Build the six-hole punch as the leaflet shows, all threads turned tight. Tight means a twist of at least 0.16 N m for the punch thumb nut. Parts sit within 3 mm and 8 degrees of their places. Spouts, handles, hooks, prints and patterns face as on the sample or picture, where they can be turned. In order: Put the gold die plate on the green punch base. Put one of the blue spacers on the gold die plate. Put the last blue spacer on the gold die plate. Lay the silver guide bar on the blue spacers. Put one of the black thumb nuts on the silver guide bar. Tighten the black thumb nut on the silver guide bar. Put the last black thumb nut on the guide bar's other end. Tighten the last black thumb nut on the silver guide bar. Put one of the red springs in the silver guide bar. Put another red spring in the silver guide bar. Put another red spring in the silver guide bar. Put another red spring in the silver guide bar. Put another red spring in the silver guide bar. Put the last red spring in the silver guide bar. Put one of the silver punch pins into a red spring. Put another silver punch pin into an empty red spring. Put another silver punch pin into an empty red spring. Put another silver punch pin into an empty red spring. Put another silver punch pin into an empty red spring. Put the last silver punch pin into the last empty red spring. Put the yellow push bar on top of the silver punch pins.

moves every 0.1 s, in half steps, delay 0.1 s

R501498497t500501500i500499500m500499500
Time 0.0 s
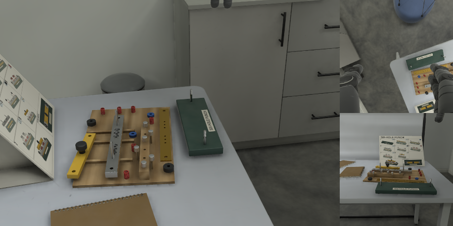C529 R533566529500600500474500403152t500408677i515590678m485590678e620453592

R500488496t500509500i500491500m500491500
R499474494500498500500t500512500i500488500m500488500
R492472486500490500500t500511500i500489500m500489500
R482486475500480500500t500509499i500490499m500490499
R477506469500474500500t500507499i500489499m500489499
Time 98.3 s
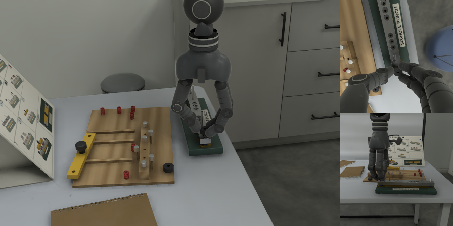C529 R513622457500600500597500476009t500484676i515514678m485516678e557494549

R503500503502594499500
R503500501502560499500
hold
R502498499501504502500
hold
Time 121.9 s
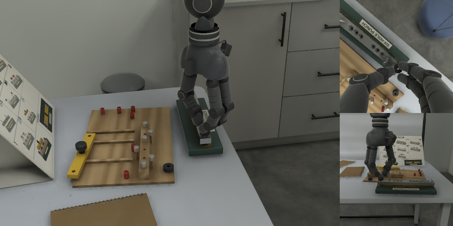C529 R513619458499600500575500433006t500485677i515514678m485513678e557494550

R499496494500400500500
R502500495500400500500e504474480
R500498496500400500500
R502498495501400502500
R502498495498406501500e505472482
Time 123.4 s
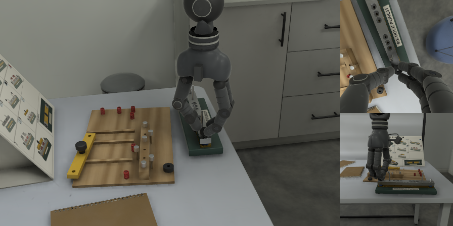C529 R513621457500600500592500461007t500484677i515513678m485515678e557492548

R502492499500562500500
R502484499500518500500
R501484497500464500500e505480491
R500492496501422502500i500499499e505472487
R501498493501404502500m500501500e503472483
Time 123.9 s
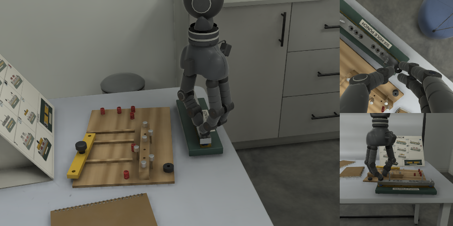C529 R513619457500600500575500433007t500485677i515515679m485513678e557494550

R500498496500400500500
R500498496500400500500e505472482
R500496496500400500500
R502496495500400500500e506468480
R502500495500406500500
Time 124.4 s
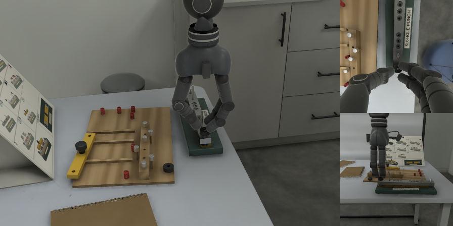C529 R513619457500600500599500517007t500485677i515514678m485514678e558486545

R503508497500440500500
R502516499500486500500
R500512500500538500500
R500504500500578500500e493532519
R501504502500598500500
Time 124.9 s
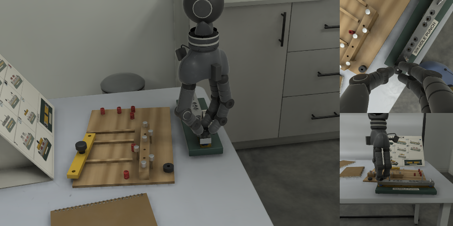C529 R513620456500600500587500549007t500485677i515514678m485515678e558484543

R501502502501602502500
R501502502500604500500m500499500e492538521
R501502502500602500500
R503502501502602499500
R503500501502596499500
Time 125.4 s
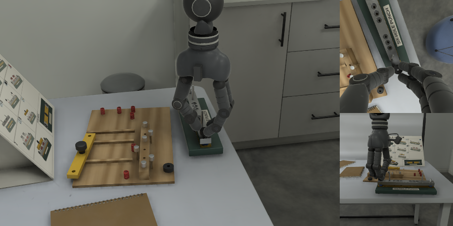C529 R513621457500600500592500462007t500485677i515514678m485515678e557492548

R503492501500562500500i500500501
R502484499500518500500e503494503
R501484497500464500500
R502492495501422502500
R502498495501404502500i500500499e503474483
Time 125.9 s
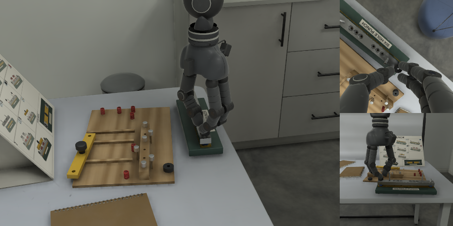C529 R513619457500600500574500433007t500485677i515514679m485514678e557494550

R499498494500400500500
R499498494500400500500e504470480
R500498496500400500500
R503496497500400500500
R502500495500406500500e505472482
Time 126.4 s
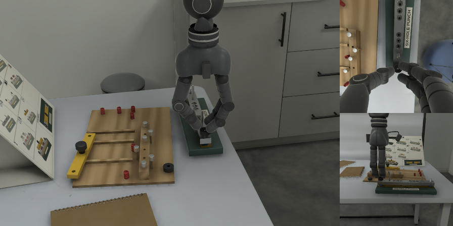C529 R513619457500600500598500517007t500485677i515514678m485514678e558486545

R503508497500442500500
R501514497500486500500
R500514500500538500500i500500501
R498512501498578501500i500501502
R500512500498598501500i500502503e492542526
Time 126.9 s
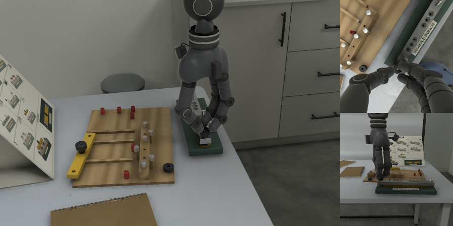C529 R513620457500600501587500549006t500485677i515512676m485514678e558483542

R500510500500602500500i500504504
R502510499500604500500i500506505
R502508499500604500500i500509506
R504508500500604500500i500512506e493544523
R504508500500596500500i500514507e494538520
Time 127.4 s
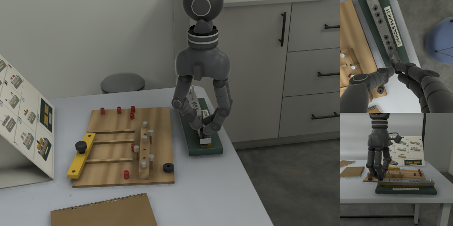C529 R513620457500600500592500462003t500485677i515506675m485514678e557492548

R504508500500562500500i500517508
Ri500519508
R503508497500506500500i500520508
Ri500522508
Ri500523508
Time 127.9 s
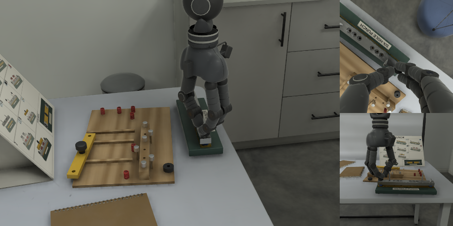C529 R513620458500600500566500425003t500485677i515506675m485514678e556496550

Ri500525508
Ri500526509
Ri500527509
Ri500525508
hold
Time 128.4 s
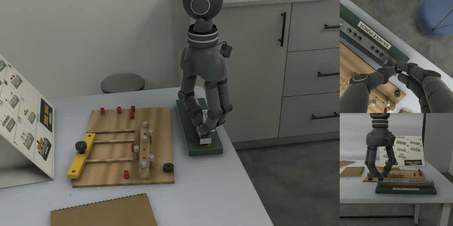C529 R513619458500600500566500425005t500485677i515511677m485514678e556496550

R505504498i500525508
R505494496499498503500i500526508
R505494496499468503500i500525507m500500499
R503496497500430500500i500502500e504478489
R500496496500406500500i500484495
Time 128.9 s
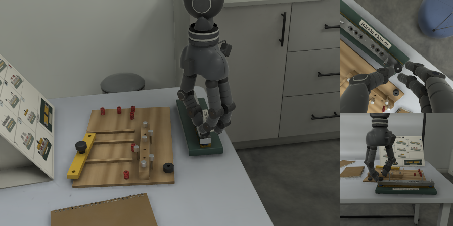C529 R513619457500600500573500431016t500485677i515534684m485514678e557495550

R499498494500400500500i500480494
R500498496500400500500e504474485
R502498495498402501500i500493498m500500501
R502496495498400501500i500497499e507468481
R502498495500402500500
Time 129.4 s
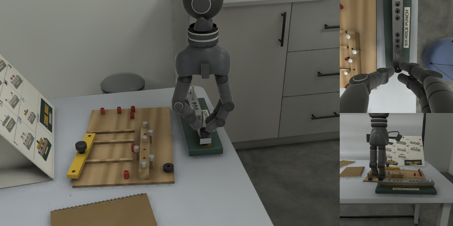C529 R513619457500600500599500513008t500485677i515515679m485514678e558487546

R502506495501432502500
R501516497500474500500
R501516502500528500500
R499514503500574500500e490536518
R499512503498596501500e491542524
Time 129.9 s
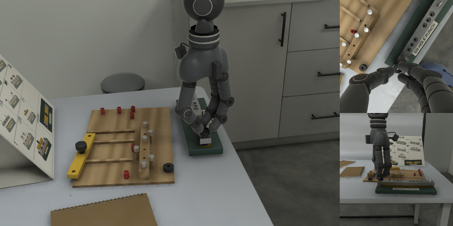C529 R513620456500600501586500551006t500485677i515512676m485514678e558484543

R498510501498602501500i500505504e492544526
R500508500500604500500i500507505
R503508501500604500500i500509506
R504508500500604500500i500511506m500499499
R504508500500600500500i500513506e494540520
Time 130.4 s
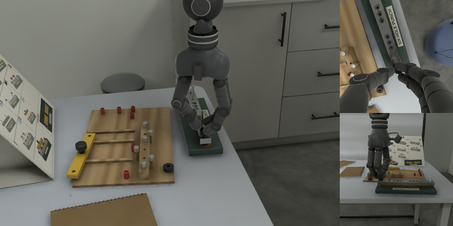C529 R513620457500600500594500465003t500485677i515507675m485515679e557492548

R504500498500568500500i500516507
R504490498i500517507
R503490497500474500500i500518507
R502496495500430500500i500514504e503480492
R502498495500406500500i500499499
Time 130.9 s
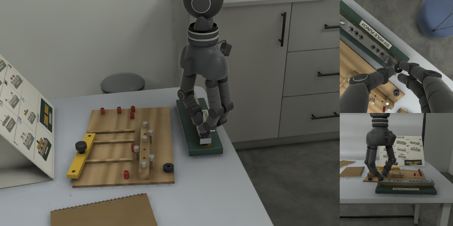C529 R513619458500600500573500431010t500485677i515520681m485514678e557495550

R500496496498402501500i500492496
R500496496498400501500i500490496e506470484
R500498496500400500500
R502498495501400502500
R502500495498402501500i500499500e506474484
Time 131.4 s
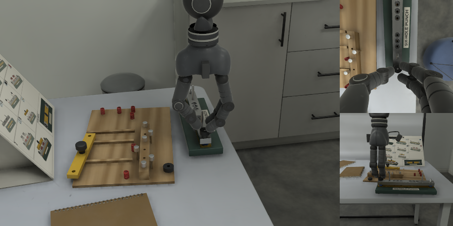C529 R513619457500600500599500514007t500485677i515515678m485514678e558487545

R503506497500432500500
R501514497500476500500
R500514500500528500500
R498504501500572500500
R501504502500596500500e490542522
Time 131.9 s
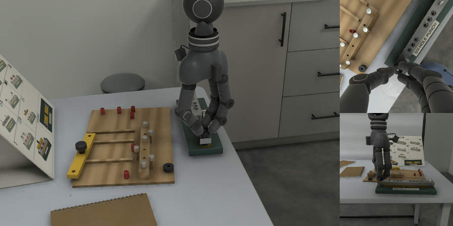C529 R513621456500600500586500551007t500485677i515514678m485514678e558484543

R501504502500602500500
R503502501500602500500
R503502501502604499500m500500501e492536517
R503502501502604499500
R503502501503600501500
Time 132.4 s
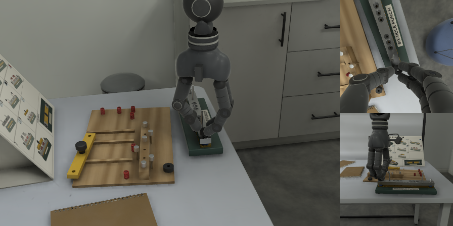C529 R513621457500600500594500465007t500484677i515514678m485514678e557493549

R503494501501570502500
R502486499500528500500m500499500
R500484496500474500500e504482494
R499490494500428500500e504472485
R500496496500406500500e505472487
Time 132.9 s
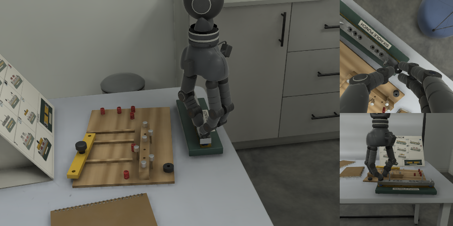C529 R513619458500600500573500431007t500485677i515514678m485514679e557496550

R500500496500402500500
R500496496501400502500e505470482
R502498495500400500500
R502496495500400500500e505472482
R502498495498402501500
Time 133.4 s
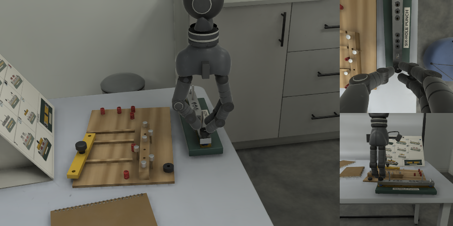C529 R513619457500600500599500513007t500485677i515514678m485514679e558487545

R502506495498432501500e503484488
R502516499500474500500
R500514500500528500500
R500506500500572500500
R501502502500596500500
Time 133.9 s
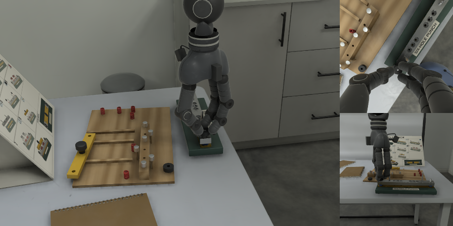C529 R513621456500600500586500551007t500485677i515514678m485514679e558485543

R501502502500602500500e491538519
R501502502502604499500m500499499
R501502502502602499500
R503502501500602500500i500501501e495536518
R503500501501600502500
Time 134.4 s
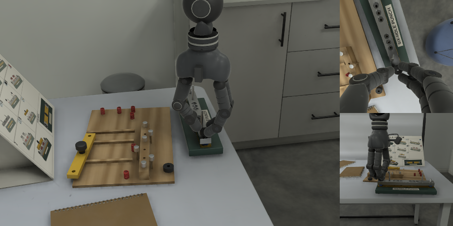C529 R513621457500600500594500465007t500484677i515513678m485515678e556494548

R503502501503568501500
R502502499500530500500i500501501m500498499
R499500498500508500500
Ri500502501m500497499
hold
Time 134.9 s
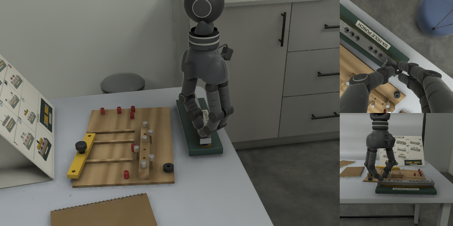C529 R513621458500600500566500425008t500484677i515514678m485515678e556498551

R502494499
R502484499500498500500
R501484497500468500500m500497500
R500490496501428502500i500500499
R499496494501406502500i500499499m500500501e503470483
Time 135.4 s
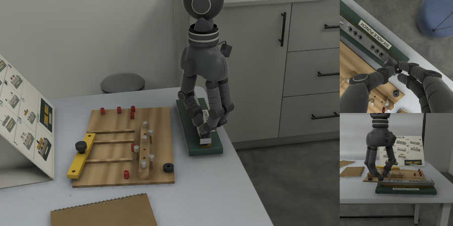C529 R513619458500600500573500431007t500484677i515515679m485513677e557496551

R500498496500402500500m500501500
R499496494500400500500
R500498496500400500500m500501500e505470482
R502498495500400500500
R504498494500402500500
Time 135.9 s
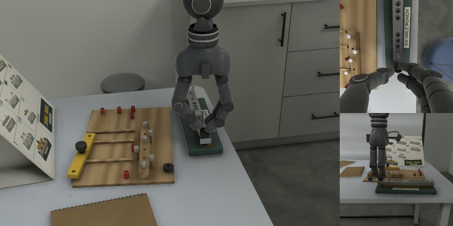C529 R513619457500600500599500514007t500485677i515514678m485513678e558488546

R503506497500434500500e501486488
R502514499
R500514500498528501500
R498506501500574500500
R499502503500596500500e493536519
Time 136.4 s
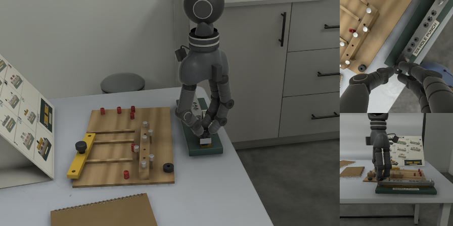C529 R513621456500600500586500551007t500485677i515514678m485514678e558485543

R501502502500600500500
R501502502500602500500
R502502504502604499500
R502502504502604499500i500500501e493534514
R503502501502600499500
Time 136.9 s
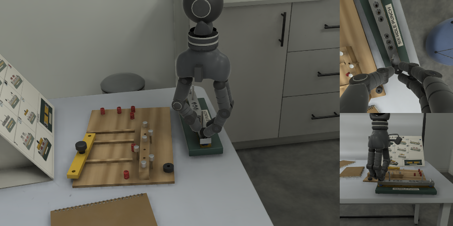C529 R513621457500600499594500465007t500484677i515514678m485515678e557494549

R503494501502568499500
R502484499
R501484497501474502500
R500490496501430502500e504476489
R500496496500406500500e504470485
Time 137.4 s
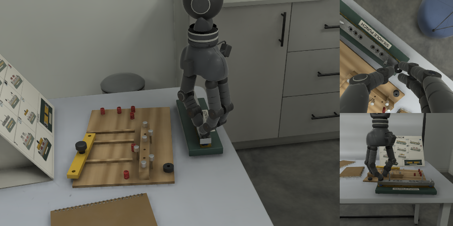C529 R513619458500600500573500431007t500484677i515514679m485514678e557496551

R501498493500400500500
R501498493500400500500
R500498496500400500500e505470482
R502498495498400501500
R502498495498402501500
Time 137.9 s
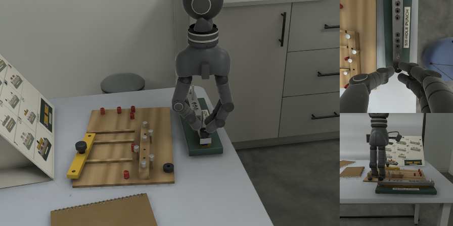C529 R513619457500600500599500514007t500484677i515514679m485514678e558488546

R503506497500432500500e501488487
R502514499500474500500
R502512499500528500500
R498506501500574500500e492532517
R498504501500596500500i500501500
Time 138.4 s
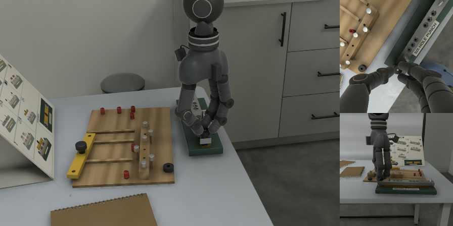C529 R513621456500600500586500551007t500484677i515513678m485514678e558486544

R501504502500602500500
R503504501500602500500e493538519
R503504501502602499500i500502501
R502502499503602501500
R502502499501600502500i500503501
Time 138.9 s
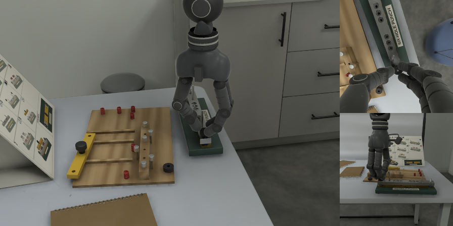C529 R513621457500600500594500465007t500484677i515512677m485515678e557494549

R502494499500570500500i500503501m500498499
R500484500i500503502
R501484497500476500500e505482496
R500492496501430502500i500499500e504474489
R500496496501406502500m500500501e504470485
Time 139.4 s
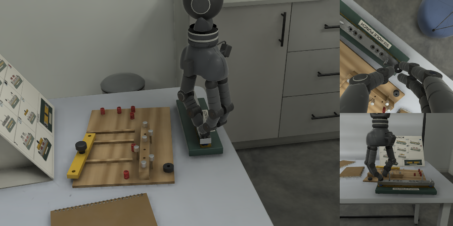C529 R513619458500600500572500431008t500485677i515516679m485513678e556497551

R500498496500400500500
R502498495500400500500e504472485
R500498496500400500500
R502498495500400500500e505470482
R502498495500402500500
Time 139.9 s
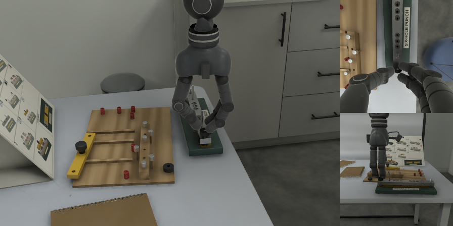C529 R513619457500600500599500513007t500485677i515514678m485514679e558488546

R502504495500432500500
R501514497500474500500
R500514500498528501500
R499506503500572500500e495530518
R499502503500596500500
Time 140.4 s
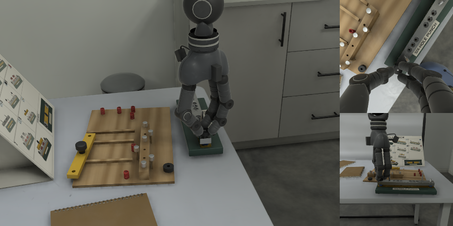C529 R513621456500600500586500551007t500485677i515514678m485514678e558486544

R501502502502602499500m500500499
R501502502502604499500e491538519
R501502502501602502500
R503502501501602502500
R503502503502600499500e493538514
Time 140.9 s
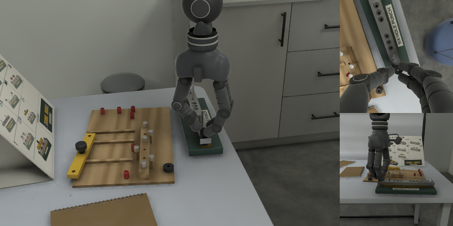C529 R513621457500600500594500465008t500484677i515514678m485515678e556494549

R503502501502570499500m500498500
R502502499500530500500
hold
hold
R501492497m500497500
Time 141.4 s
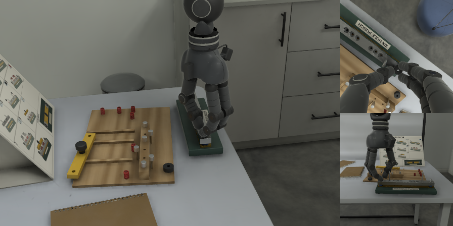C529 R513621458500600499566500425008t500484677i515514678m485515678e556499552

R501482497503494501500
R501484497503460501500e503480492
R501492497500424500500m500499500e505472487
R500496496500404500500m500501500e505470487
R500498496500400500500
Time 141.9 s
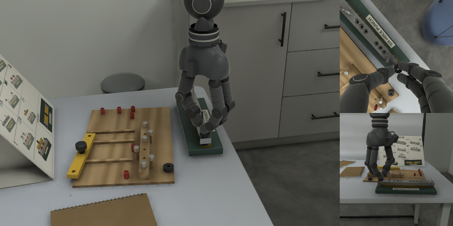C529 R513619457500600500585500447006t500484677i515514678m485512678e557495550

R499498494500400500500e503472483
R500498496500400500500
R502496495498400501500
R504500494498406501500e506474484
R503508497500440500500
